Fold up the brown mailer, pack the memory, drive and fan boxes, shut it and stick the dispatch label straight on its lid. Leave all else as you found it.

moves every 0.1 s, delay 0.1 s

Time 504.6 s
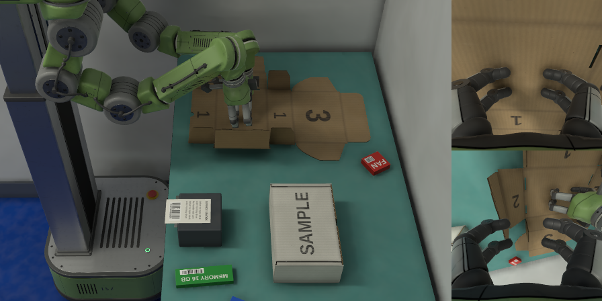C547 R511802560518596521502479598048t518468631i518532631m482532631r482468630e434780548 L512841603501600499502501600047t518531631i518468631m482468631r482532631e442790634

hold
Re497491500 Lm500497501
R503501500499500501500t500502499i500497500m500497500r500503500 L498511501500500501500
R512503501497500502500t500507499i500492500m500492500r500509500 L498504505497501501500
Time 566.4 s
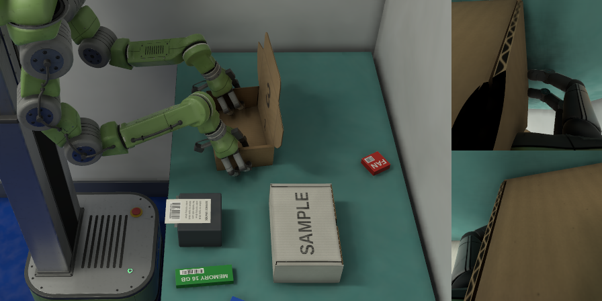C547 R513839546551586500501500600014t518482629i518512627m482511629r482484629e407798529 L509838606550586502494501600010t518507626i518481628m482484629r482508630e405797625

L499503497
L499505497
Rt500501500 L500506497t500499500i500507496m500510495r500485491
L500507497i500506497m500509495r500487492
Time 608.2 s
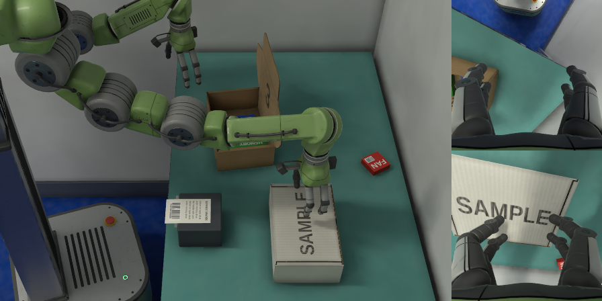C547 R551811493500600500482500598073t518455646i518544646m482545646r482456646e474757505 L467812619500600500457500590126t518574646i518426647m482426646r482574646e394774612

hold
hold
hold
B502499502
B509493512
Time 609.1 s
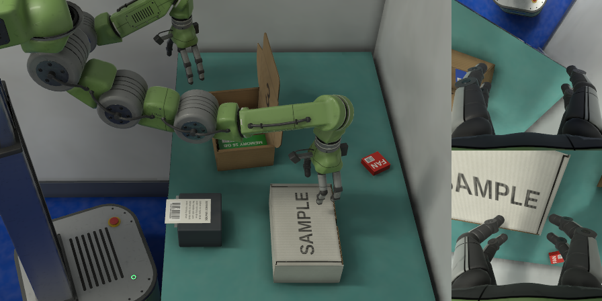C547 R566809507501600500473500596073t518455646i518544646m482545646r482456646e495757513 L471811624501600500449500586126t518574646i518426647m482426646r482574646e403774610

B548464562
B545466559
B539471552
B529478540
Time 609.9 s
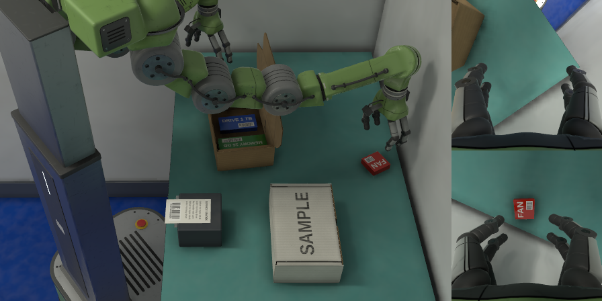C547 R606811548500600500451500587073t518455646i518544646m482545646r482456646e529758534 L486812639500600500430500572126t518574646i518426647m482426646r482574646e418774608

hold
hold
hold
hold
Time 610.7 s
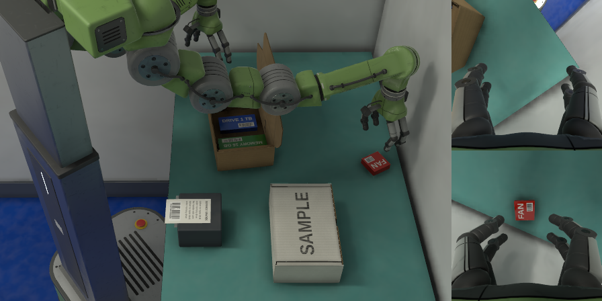C547 R605811547500600500451500587073t518455646i518544646m482545646r482456646e529758534 L485811639500600500430500572126t518574646i518426647m482426646r482574646e418774609

R499523498
R500535497
R500540497
R498538498500501499500
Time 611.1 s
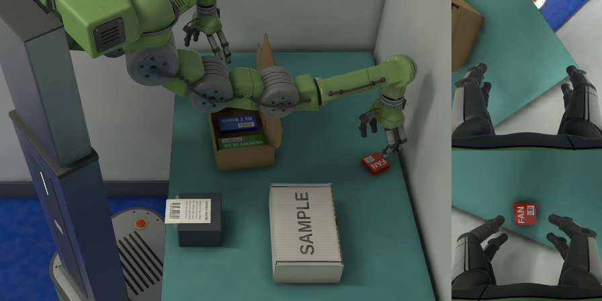C547 R605822546500600500451500587072t518456646i518544646m482544646r482456646e529761533 L485812639500600500430500572126t518574646i518426647m482426646r482574646e418774609

R498531498
R498525499
R498522500
R499513500
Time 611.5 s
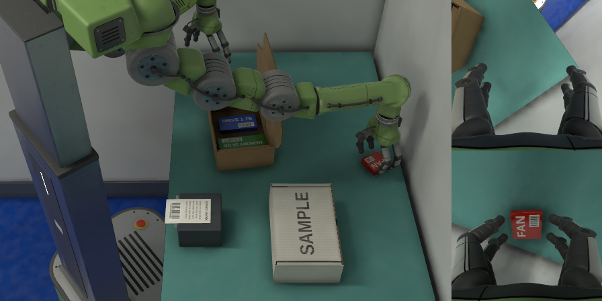C547 R605835546500600500452500588072t518456646i518544646m482544646r482456646e530761533 L485811639500600500430500572126t518574646i518426647m482426646r482574646e418774609

hold
R498499500
hold
Rt500503500i500497500m500497500r500503500 L497499501t500496500i500503500m500503500r500497500
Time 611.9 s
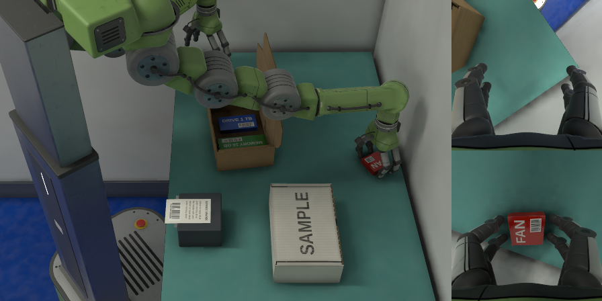C547 R605838546500600500452500588072t518456646i518544646m482544646r482456646e530761533 L485812639500600500430500572126t518574646i518426647m482426646r482574646e418774609

Rt500505500i500495500m500495500r500505500 L493499507t500491500i500509500m500509500r500491500
Rt500505500i500495500m500495500r500505500 L488499515t500488500i500512500m500512500r500488500e495495502
Rt500505500i500495500m500495500r500505500e502498500 L482498523t500489500i500511500m500512500r500488500e492493503
Rt500505500i500495500m500495500r500505500 L478498527t500492500i500511500m500511500r500489500
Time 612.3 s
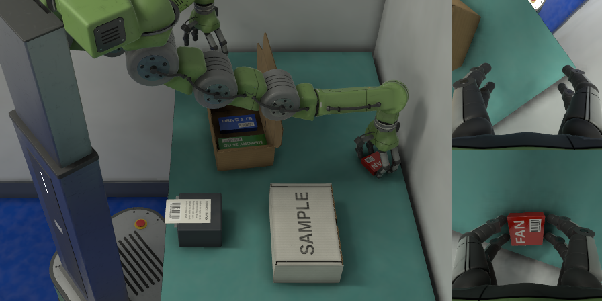C547 R605838546500600500452500588062t518461646i518539646m482540646r482461646e530761533 L482811643500600500430500572110t518563647i518437647m482437647r482563647e416772609

Rt500505500i500495500m500495500r500505500 L479499525t500495500i500511500m500512500r500488500
Rt500505500i500495500m500495500r500505500 L484498519t500496500i500511500m500512500r500488500
Rt500501500i500499500m500499500r500501500 L491499511t500495500i500511500m500512500r500488500
R499497500t500504499i500493499m500494499r500506499 Lt500493500i500511500m500512500r500488500
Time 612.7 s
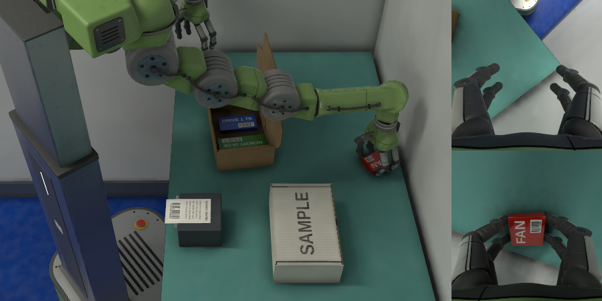C547 R605838546500600500452500588055t518465647i518536647m482536647r482465647e530761533 L475811652500600500430500572089t518555647i518450647m482451647r482549647e414772611

R499490500t500508498i500487498m500488498r500512498 L498500500t500491500i500512500m500512500r500488500
R498481500t500511498i500483497m500484497r500516497 Lt500491500i500512500m500512500r500488500
R497471499 Lt500491500i500512500m500512500r500488500
R498463500i500485497 Lt500491500i500505500m500505500r500495500
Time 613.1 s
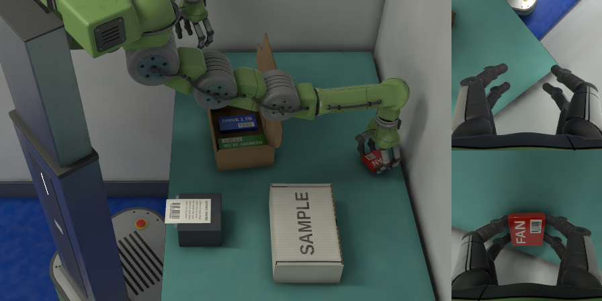C547 R605833546501600500452500588052t518466646i518535646m482534646r482466646e528763533 L475811652500600500430500572065t518545647i518464647m482465647r482535647e414772610

R499457500 Lt500490500i500505500m500505500r500495500
R498456500 Lt500488500i500504500
R498463500 Lt500498500i500505499m500505499r500495499
R499472500 Lt500496499i500511498m500510498r500490498
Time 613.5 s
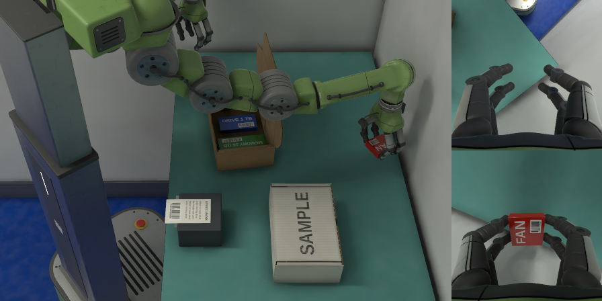C547 R605816546501600500452500588052t518466646i518535646m482534646r482466646e528760533 L475811652500600500430500572045t518532647i518470647m482471647r482529647e414772610

R499484500 Lt500496500i500501500m500501500r500499500
R498493500 Lt500495499i500503499m500503499r500497499
R498498500 Lt500498500i500496501m500495501r500505501
hold
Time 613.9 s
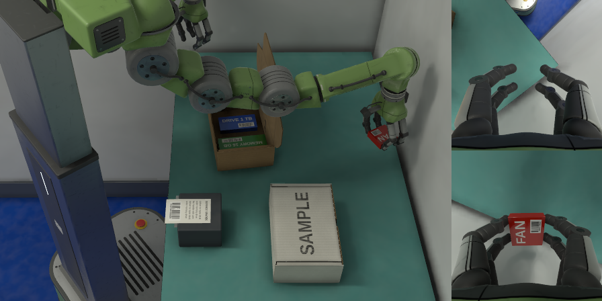C547 R605810546500600500452500588052t518466646i518535646m482534646r482466646e529758533 L475811652500600500430500572037t518528646i518475646m482476646r482524646e414772610

hold
B492501496
B478502489
B462504481
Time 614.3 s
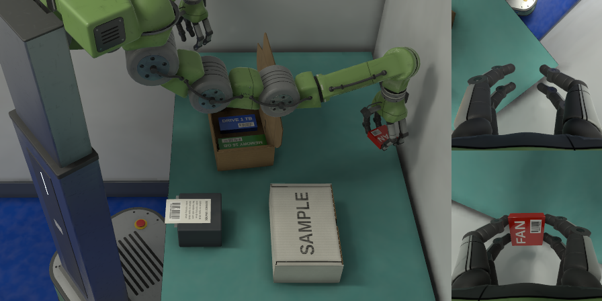C547 R604811544500600500453500588052t518466646i518535646m482534646r482466646e526758529 L475811652499600500431500572040t518528646i518473647m482472647r482528647e411772608

B450506475
B443507471
B441507470
B446506473
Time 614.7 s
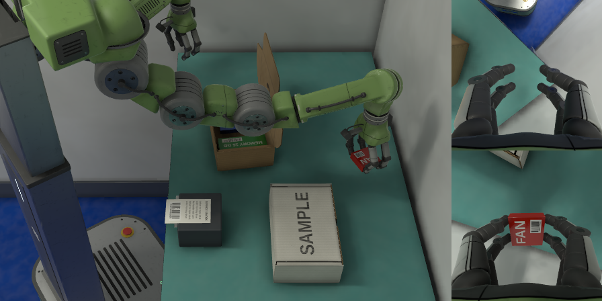C547 R584810517501600500459500591052t518466646i518535646m482534646r482466646e504759509 L462810635500600501436500577040t518528646i518473647m482472647r482528647e396771597

B456505478
B469504484
B485502491
hold
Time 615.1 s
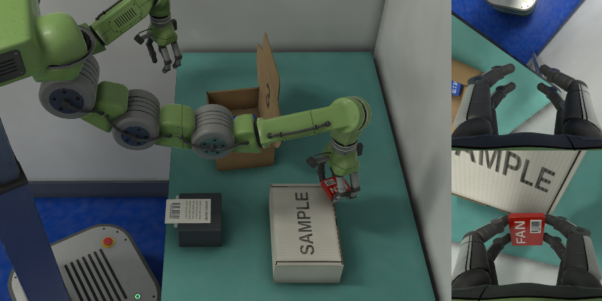C547 R566810499501600500465500594052t518466646i518535646m482534646r482466646e490758497 L452810623500600501441500581040t518528646i518473647m482472647r482528647e387772590

hold
hold
hold
hold
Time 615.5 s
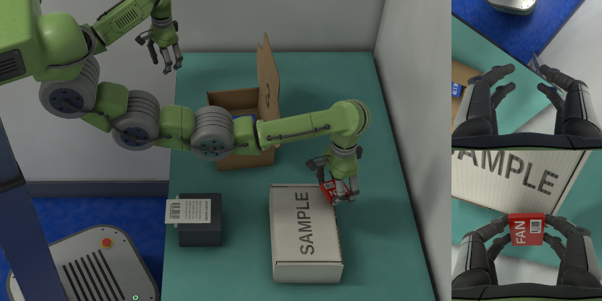C547 R568811499500600500465500594052t518466646i518535646m482534646r482466646e490758497 L454811624499600500441500581040t518528646i518473647m482472647r482528647e387772591

hold
hold
hold
hold
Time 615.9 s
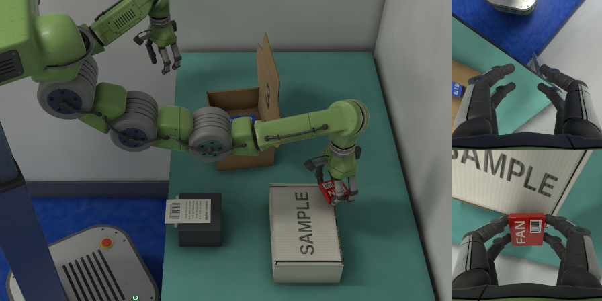C547 R567810499501600500465500594052t518466646i518535646m482534646r482466646e490758497 L453811623500600501441500581040t518528646i518473647m482472647r482528647e387772590

hold
R488499502
R474499504500501500500
R459500507500502500500
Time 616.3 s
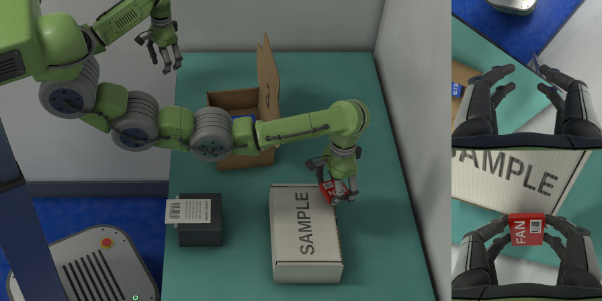C547 R564811499500600500465500594052t518466646i518535646m482534646r482466646e486763497 L453811623500600500441500581040t518528646i518473647m482472647r482528647e387772590

R450500510500503500500
R441502514500504501500
R436502519500504501500
R437502527500504501500
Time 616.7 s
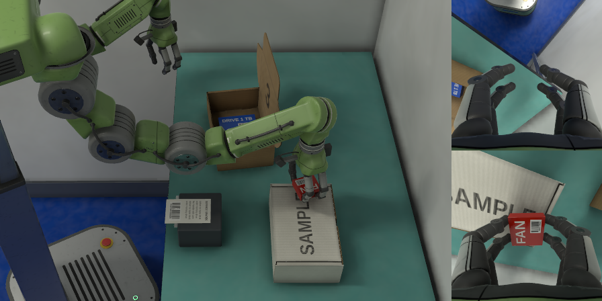C547 R543811504501600500470500595052t518466646i518535646m482534646r482466646e466775499 L453811623500600500441500581040t518528646i518473647m482472647r482528647e387771590

R442501536500503501500
R453500546500503502500
R464500556500504502500
R476500563500504502500
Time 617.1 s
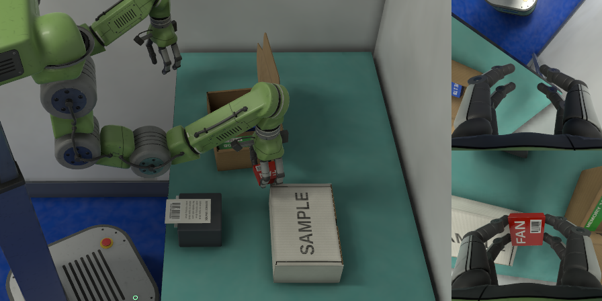C547 R521811520502600500475501597052t518466646i518535646m482534646r482466646e450778504 L453811623500600500441500581040t518528646i518473647m482472647r482528647e387772590

R484500567500504501500
R488500568501504501500
R488500568501504501500
R487499568501503500500
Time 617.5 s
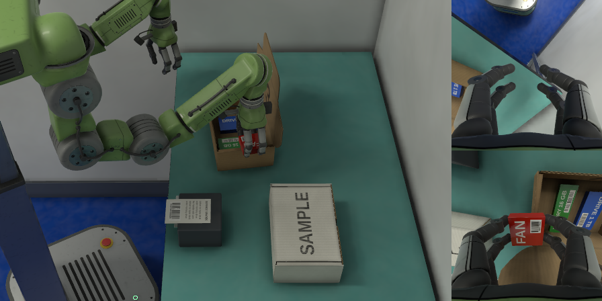C547 R515812548500600499481501598052t518466646i518535646m482534646r482466646e452777515 L453811623500600500441500581040t518528646i518473647m482472647r482528647e387772590

R487499567501503500500
R488499562501503500500
R490498555501503500500
R492498542501503500500
